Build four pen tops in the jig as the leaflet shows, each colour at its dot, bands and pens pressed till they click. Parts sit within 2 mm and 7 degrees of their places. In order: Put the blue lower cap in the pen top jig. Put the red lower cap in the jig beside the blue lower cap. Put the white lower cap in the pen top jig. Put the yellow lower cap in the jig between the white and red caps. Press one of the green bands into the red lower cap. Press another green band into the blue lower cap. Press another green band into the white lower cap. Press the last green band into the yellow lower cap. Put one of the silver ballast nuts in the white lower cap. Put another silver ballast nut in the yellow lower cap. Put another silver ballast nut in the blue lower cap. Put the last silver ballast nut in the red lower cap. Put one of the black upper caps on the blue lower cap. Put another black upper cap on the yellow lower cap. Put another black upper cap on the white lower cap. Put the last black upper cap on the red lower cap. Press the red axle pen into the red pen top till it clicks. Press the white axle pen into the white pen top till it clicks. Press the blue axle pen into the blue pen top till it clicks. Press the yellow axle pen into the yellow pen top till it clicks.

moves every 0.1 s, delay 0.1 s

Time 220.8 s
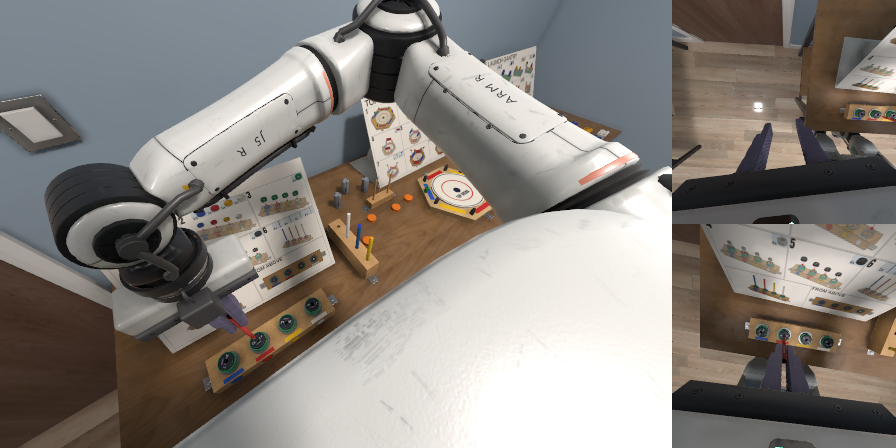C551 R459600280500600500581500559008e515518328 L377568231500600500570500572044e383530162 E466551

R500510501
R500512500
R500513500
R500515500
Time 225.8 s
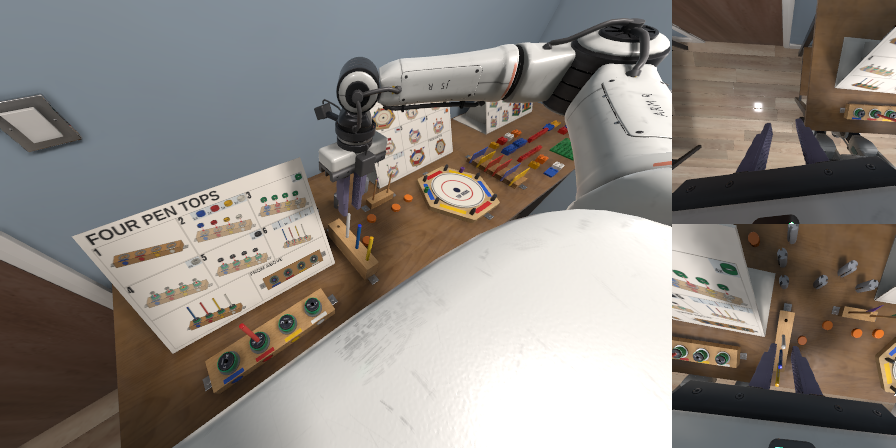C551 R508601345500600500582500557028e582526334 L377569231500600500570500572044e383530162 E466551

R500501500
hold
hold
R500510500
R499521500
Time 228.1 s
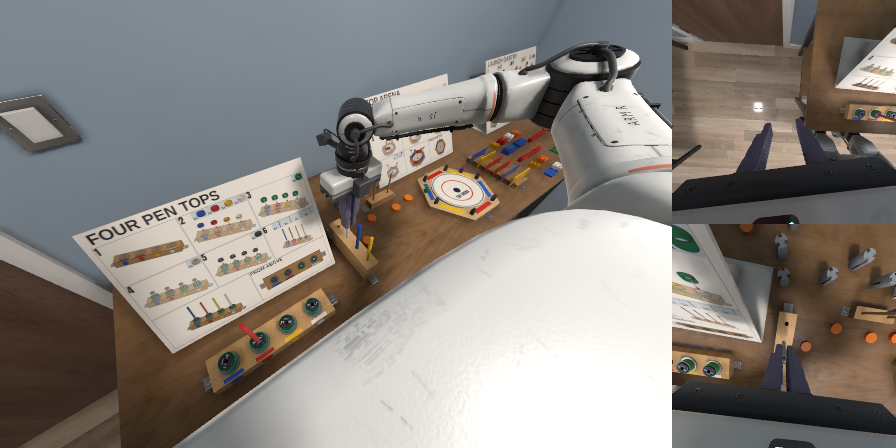C551 R508614345499600500583501556008e581531335 L377569231500600500570500572044e383530162 E466551

R500462500500499499500
R498464497e498485499
R495472490e495487500
R490480477e490490502
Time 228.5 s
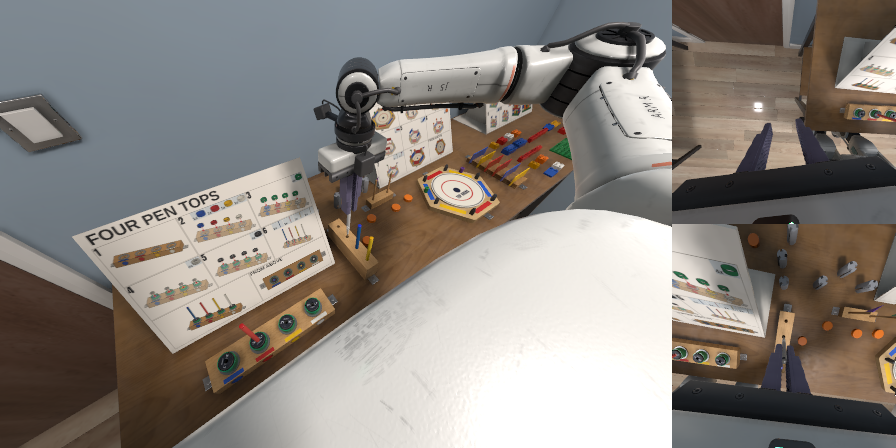C551 R508599345500600500582500557008e582526334 L377569231500600500570500572044e383530162 E466551

R484485464500499500500e486489503
R480491456500498500500
R479496452499498500500
R479499452499498500500
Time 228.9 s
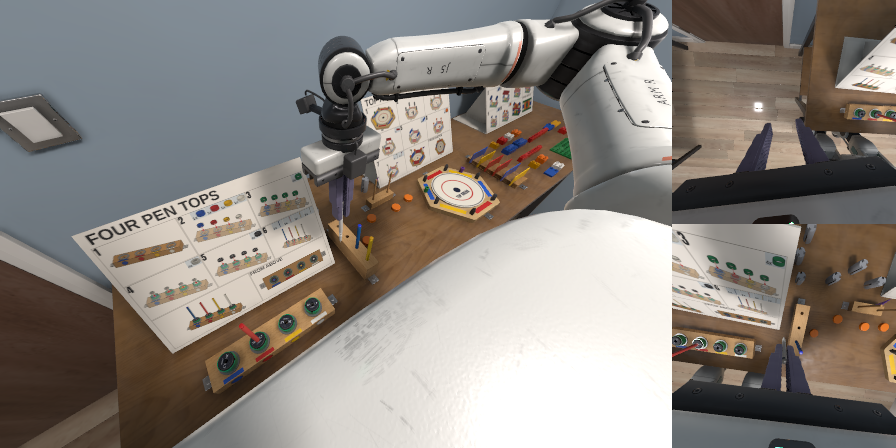C551 R502592331500600501581499558008e576521335 L377569231500600500570500572044e383530162 E466551

R479502452499498500500
R479504452e462491504
R480506455499499501500
R483510464
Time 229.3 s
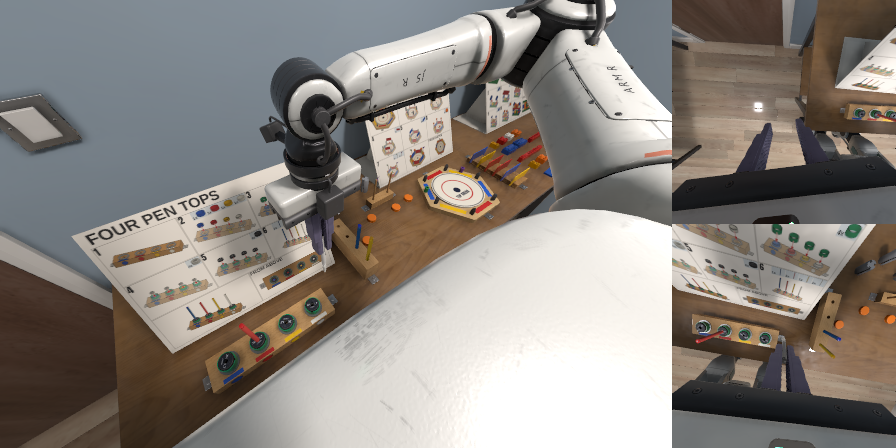C551 R492593310501600501580499560008e561517338 L377568231500600500570500572044e383530162 E466551

R488513475499499500500
R494513486499499500500
R498510496
R500507500
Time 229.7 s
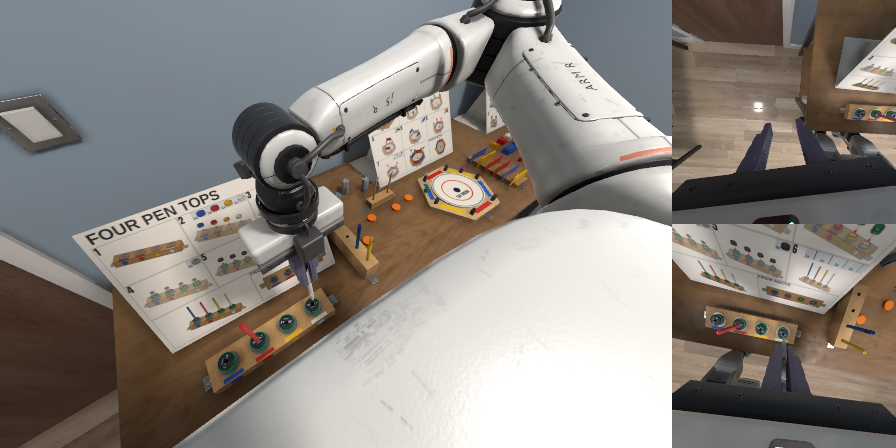C551 R487598298501600500579499561008e549518338 L377569231500600500570500572044e383530162 E466551

R500504500
hold
hold
hold
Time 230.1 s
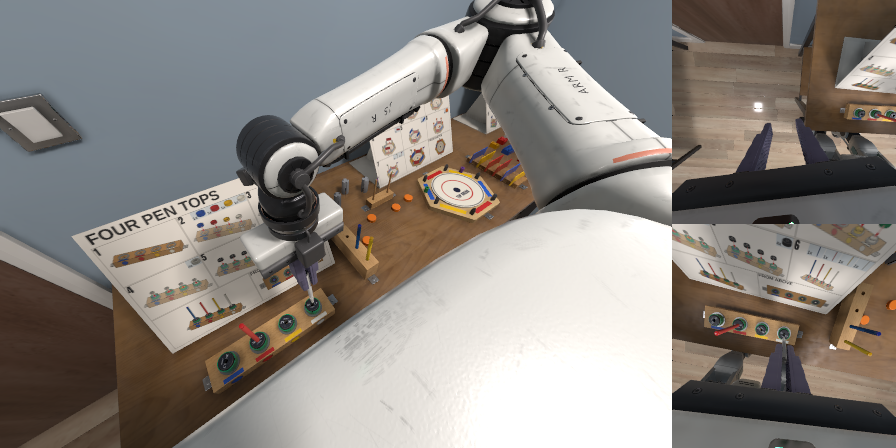C551 R487600298501600500579500561008e549519338 L377569231500600500570500572044e383530162 E466551

R499505501
R498509502
R499512501
R500513500
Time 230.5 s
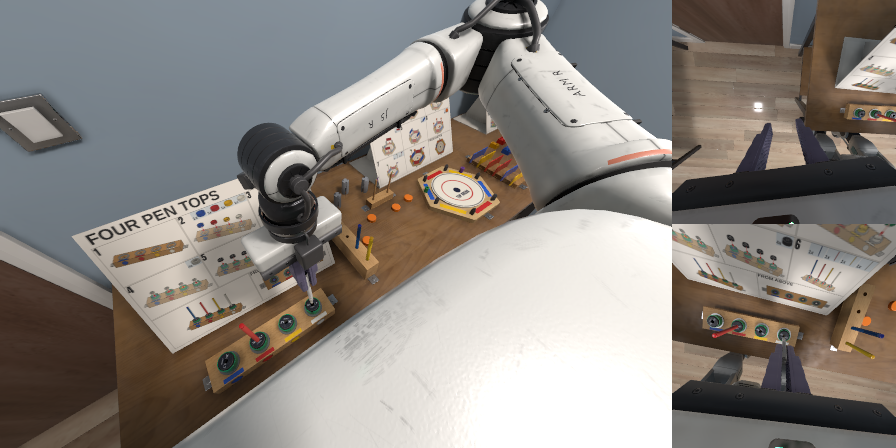C551 R486602298501600500579500561008e548520339 L377568231500600500570500572044e383530162 E466551

R500515500
R500517500
R500518500e497505501
R499516500e497504501
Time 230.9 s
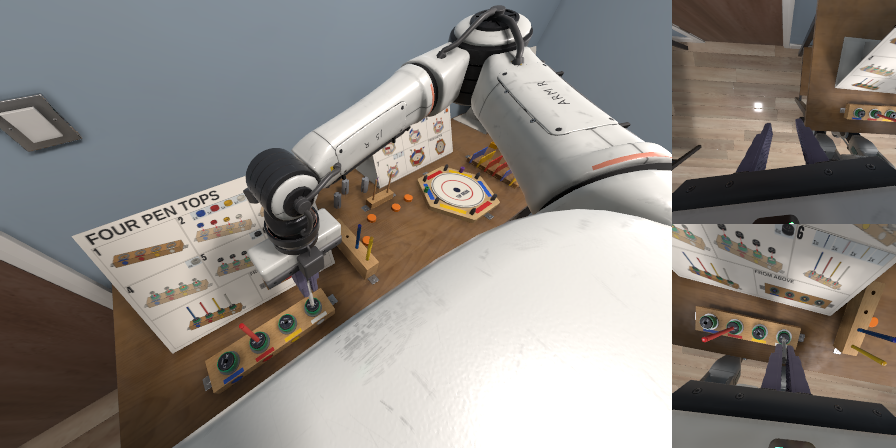C551 R486609298501600500579500561008e547524339 L377568231500600500570500572044e383530162 E466551

R500514500
R500513500
R500511500
R500513500
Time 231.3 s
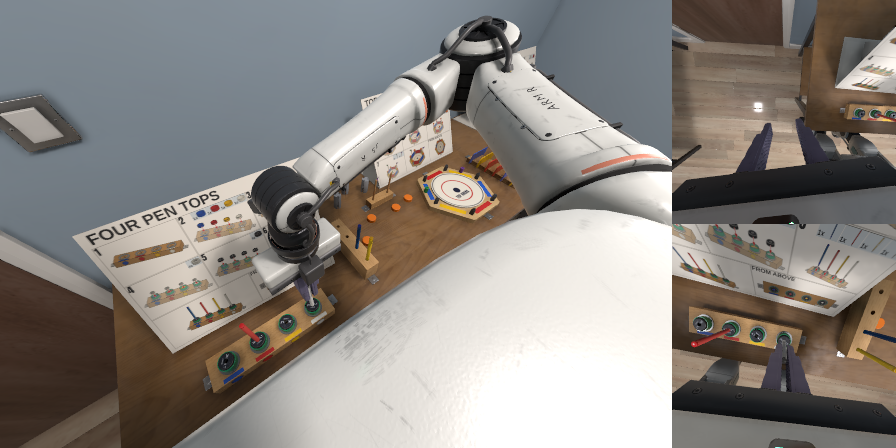C551 R486614299501600500579499561008e545526340 L377569231500600500570500572044e383530162 E466551

hold
hold
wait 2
R500508500
R500504500
